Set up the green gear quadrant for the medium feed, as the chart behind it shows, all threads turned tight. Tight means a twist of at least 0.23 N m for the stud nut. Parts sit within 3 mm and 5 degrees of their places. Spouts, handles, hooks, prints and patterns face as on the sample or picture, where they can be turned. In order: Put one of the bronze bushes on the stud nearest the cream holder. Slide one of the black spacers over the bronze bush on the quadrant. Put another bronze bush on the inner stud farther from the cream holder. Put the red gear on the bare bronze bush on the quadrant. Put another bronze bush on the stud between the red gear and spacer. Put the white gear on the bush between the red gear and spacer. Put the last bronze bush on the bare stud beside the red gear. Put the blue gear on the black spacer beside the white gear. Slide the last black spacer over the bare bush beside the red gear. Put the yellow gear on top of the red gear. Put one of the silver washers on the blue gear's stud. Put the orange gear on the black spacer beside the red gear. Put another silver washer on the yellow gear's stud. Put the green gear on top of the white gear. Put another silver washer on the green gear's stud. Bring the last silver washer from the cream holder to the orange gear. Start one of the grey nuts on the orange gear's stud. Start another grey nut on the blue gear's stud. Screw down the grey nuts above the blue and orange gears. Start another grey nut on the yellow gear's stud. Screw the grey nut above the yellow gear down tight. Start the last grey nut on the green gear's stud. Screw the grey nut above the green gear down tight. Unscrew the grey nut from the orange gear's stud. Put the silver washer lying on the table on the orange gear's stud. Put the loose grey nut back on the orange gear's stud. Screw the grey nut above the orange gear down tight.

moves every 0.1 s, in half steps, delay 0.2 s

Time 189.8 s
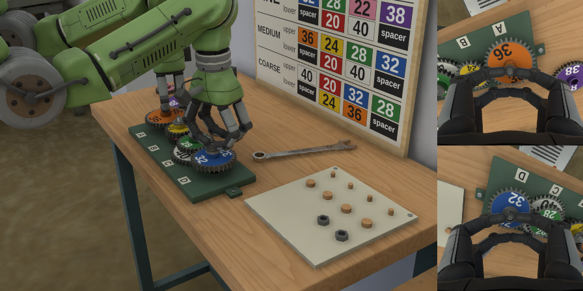C528 R499600440499600500438499579011t518487630i518514631m482506628r482494628e434553401 L473601486500600501506499600011t519513630i518486631m482495627r482506627e398555482

R501500483499616498500t500506496i500487493m500496497r500504497 L486500485498626501500t500494497i500512493m500503499r500497498
R499500482500616500500i500488494m500496498r500504498 L483500487500626500500
R496500481500616500500t500506497m500497498r500503498 L480500491499626498500t500495497m500502499
R492500484500616500500 L480500493500624500500r500497498
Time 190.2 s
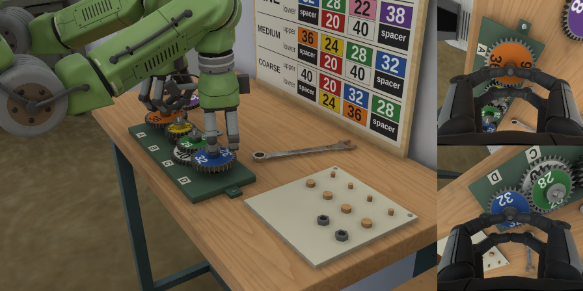C528 R500600436500600500516500599012t518486630i518514631m482506628r482494628e433556400 L471601483500600500581500559012t518514631i518486631m482495627r482507627e395553482

R489500486500616500500 L478500499500624500500
R486500488500616500500 L479498503500626500500t500494497
R485500490498616501500 L481498507500626500500
R483500494498614501500 L483500510500624500500t500493497m500504498r500496498
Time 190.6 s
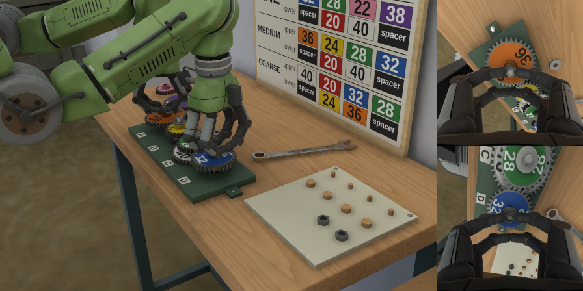C528 R498600433500600500583499556012t518486631i518514631m482506628r482494628e431559399 L467601482500600500597500475012t518514630i518487631m482494627r482507627e391551482

R484500496500598500500 L485500514500624500500
R487500498500578500500 L489498516500626500500
R492500498500544500500 L492498519500626500500
R495498499500518500500 L495500519500622500500
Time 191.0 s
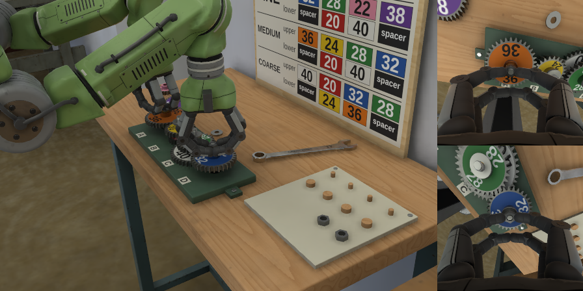C528 R495600433500600500599500490012t518486631i518514631m482506628r482494628e430560398 L464601485500600500542500409012t518514631i518487631m482494627r482507628e388548482

L499500517501604502500
R499500498 L500500512503580501500
L500500504500544500500
L498500501500516500500
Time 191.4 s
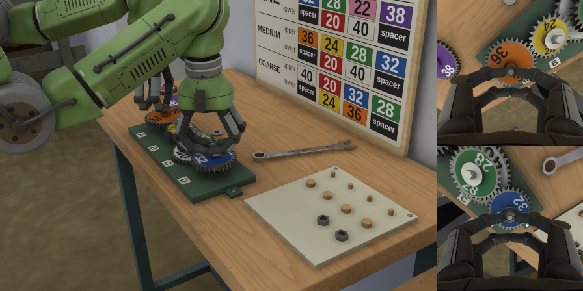C528 R494600433500600500598500481012t518486631i518514631m482506628r482494628e429561398 L464601488500600500470500405012t518514631i518487631m482494627r482507628e388545482

Lt500494497i499511494m500503499
hold
L499500498500500500500
Li499511494r500497498
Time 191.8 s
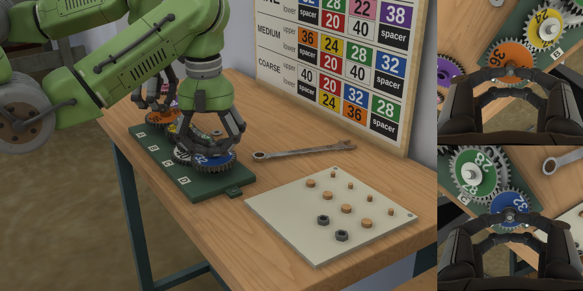C528 R494600433500600500598500482012t518486631i518514631m482506628r482494628e429561398 L464601488500600500463500407012t518514631i518487631m482494627r482507628e388545482

R499500498500496500500t500503498i499494497m500498499r500502499 L499500498500498500500t500497498i500506497m500501499r500498499
R499500498500494500500t500499500i500499500m500499500r500501500 L499500498500494500500t501500500i500501500m500501500r500499500
R502500499500484500500i500501500m500501500r500499500 L498500497500484500500t500501500i500499500m500499500r500501500
R503500498500468500500t500498500i500502500m500502500r500498500 L497500495500468500500t500502500i500498500m500498500r500502500
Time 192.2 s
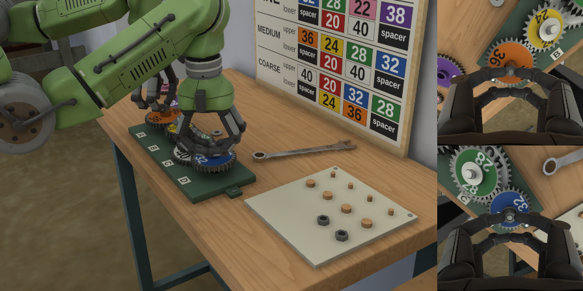C528 R495600433500600500599500484013t518485631i518514631m482506628r482494628e429560398 L464601488500600500464500407012t518515631i518487631m482494627r482507628e388545482

R507498500500442500500t500498500i500502500m500503500r500497500 L497498490500442500500t500502500i500498500m500498500r500503500
R511498503500410500500t500497500i500503500m500503500r500497500 L498498485500412500500t500503500i500497500m500497500r500503500
R515498505500388500500t500496499i500505499m500508501r500492501 L501500483500392500500t500505500i500495500m500492501r500508501
R514500508500378500500t500498500m500508502r500492502 L504500484500384500500t500503500m500491502r500508502
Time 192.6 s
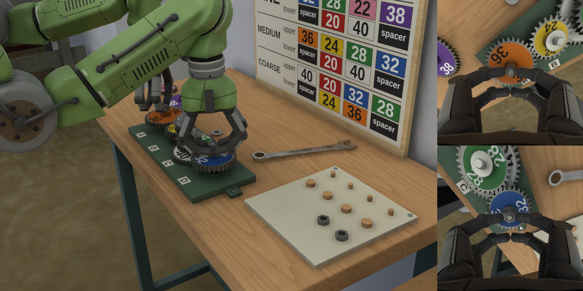C528 R496600433500600500597500523018t518482631i518517631m482509628r482491628e431560399 L464601486500600500503500400018t519518631i518484631m482492628r482509628e387547482

R512498512500378500500i500502500m500507502r500493502 L507498484500382500500t500500499m500492502r500507502
R508498514502378499500t500501500i500499500m500504502r500496502 L510498485500382500500i500500499m500495502
R505498516502378499500r500497501 L512498488502382499500i500501500r500502501
R501500518500378500500 L514498492502382499500t500499500
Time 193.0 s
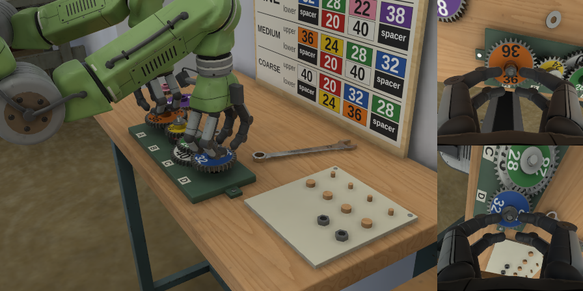C528 R499600435500600500546500589023t518480631i518520631m482517630r482483630e433557400 L465601483500600500575500434023t519520630i518480631m482483630r482517630e389550482

R498498520500378500500m500501500 L516500495500382500500i500501500
R494498517500378500500 L516500500499382498500
R490498515500378500500 L515500502499382498500
R488498514502378499500 L513498506500382500500
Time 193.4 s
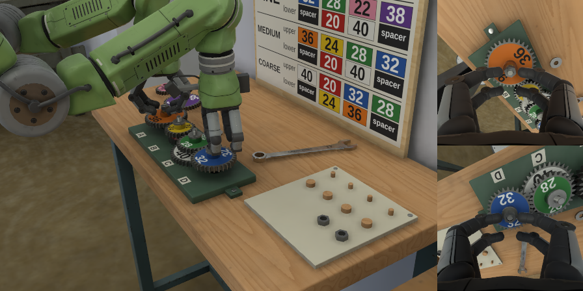C528 R499600439500600500463500593021t518481631i518519631m482518630r482481631e434555401 L469601482500600500599500512022t519519630i518481631m482482630r482518630e393552482

R483498510502378499500 L512498509500384500500
R482498509500378500500 L510498513500382500500
R480500505499378498500 L507498515500382500500
R479500501500378500500 L503498517500382500500
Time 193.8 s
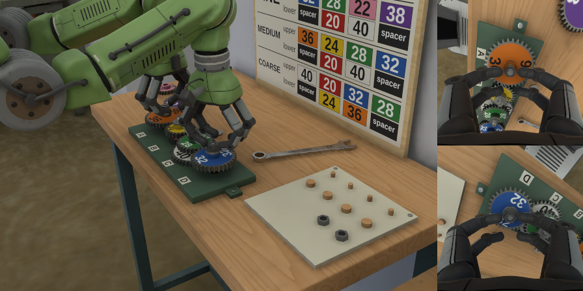C528 R497600441500600500405500532021t518481631i518519631m482518630r482481631e433553401 L472601484500600500558500581021t519519630i518481631m482482630r482518630e397554482

R479498496500380500500 L501500518500384500500
R481498492500378500500 L497500518500382500500
R484500489502386499500 L495498515502390499500
R487500489500400500500 L491498512502402499500
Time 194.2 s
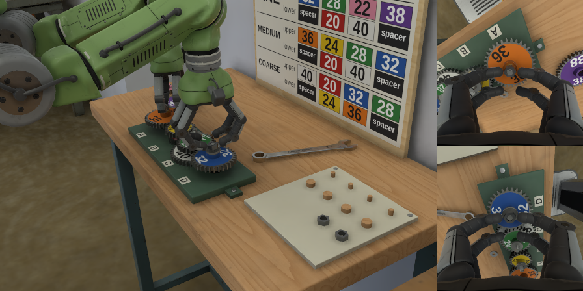C528 R493600441500600500414500449021t518481631i518519631m482518630r482481631e429550399 L473601488500600500479500598021t519519630i518481631m482482630r482518630e398556483

R490498492500430500500 L493500509500430500500
R495498496500464500500 L496500505500464500500
hold
hold
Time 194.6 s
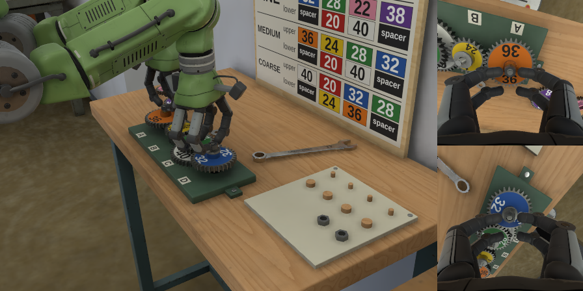C528 R491600439500600500451500413021t518481631i518519631m482518630r482481631e427548398 L472601490500600500434500575021t519519630i518481631m482482630r482518630e397557483

hold
R498498501500504500500t500505500i500495500m500495500r500505500 L497500499500502500500t500495500i500505500m500505500r500495500
R498498501500508500500
R498500501500518500500t500505500i500495500r500505500 L497498499500504500500i500505500
R501500502500528500500t500499500i500500499m500495500r500505500 L499498498499506498500t500501500i500501500m500505500r500495500
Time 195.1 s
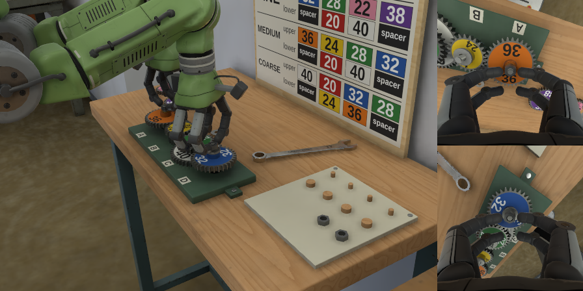C528 R491600439500600500450500413017t518483631i518517631m482517631r482483631e427549398 L472601490500600500434500575017t519516630i518483631m482484630r482516630e397557483

R503500505500550500500t500502498i500495498m500496498r500504498 L499500498499512498500t500498498i500506497m500504498r500496498
R507498508500572500500t500508494i500486492m500487492r500513492 L499500498500518500500t500492495i500515491m500513492r500487492
R510498508500594500500t500515490i500477485m500480485r500520485 L501498495500538500500t500485490i500523484m500520485r500480485
R514498508500608500500t500516490i500476484m500481486r500519486 L502498492500560500500i500524484m500518487r500482487
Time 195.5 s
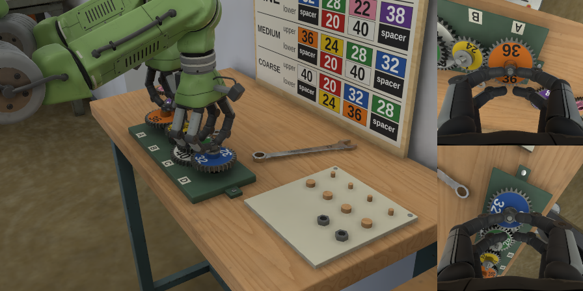C528 R492601440500600500429500430014t518485630i518515630m482511630r482489630e429550399 L472601489500600500439500579014t519515630i518485631m482489630r482511630e397557483

R516498504499616498500t500516491m500484490r500516490 L501498486500590500500t500485491i500524484m500516490r500484490
R517498501499618498500i500477486m500486492r500515492 L499498482500612500500t499486492i500523485m500515491r500485491
R517498497500618500500t501514492i500477486m500487493r500513492 L496500481500624500500t499487493i500522487m500513493r500487493
R515498493500616500500t501512493i500479488m500488494r500512493 L493500481500628500500t500489493i500520488m500512493r500489493
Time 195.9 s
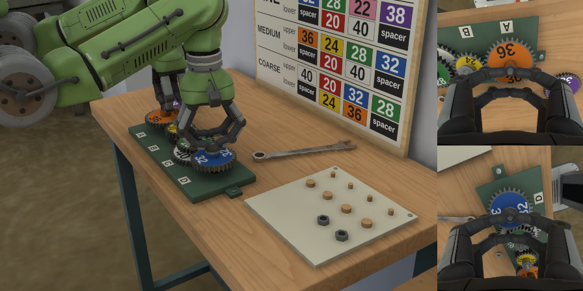C528 R495600441500600500400500499012t518487630i518514630m482505626r482494626e432552400 L473601487500600500483500599011t519513630i518486631m482494627r482506627e398556483

R513500490500616500500t501511493i500481489m500490494r500510494 L489500481500628500500t500490494i500518489m500510494r500490494
R511500487499618498500t500509494i500483490m500492496r500508495 L485500486500626500500t500491495i500516490m500508495r500492495
R509500483500618500500t500508495i500485492m500494497r500506496 L481500488500626500500t500492495i500515491m500507496r500493496
R506500483500616500500t500507496i500487493m500496498r500505497 L480500491500624500500t500493496i500514492m500506497r500494497
